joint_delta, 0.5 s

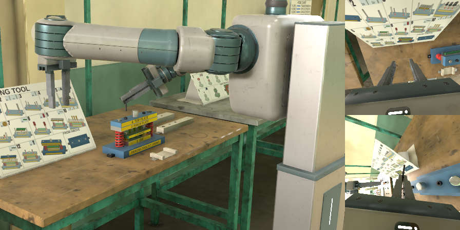R joints 73 32 -86 108 -126 32 -66, 655 77 198, 39 77 -50, -22 -45 -86, 5. L joints 96 53 -93 92 93 -92 46, 639 384 230, 0 0 -100, 14 -99 0, 49. Torso joints 736. Base. Camera -672 1211 579, 66 -71 -24, -72 -69 3

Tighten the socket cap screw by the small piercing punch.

R491494494492489491501495 B500500500
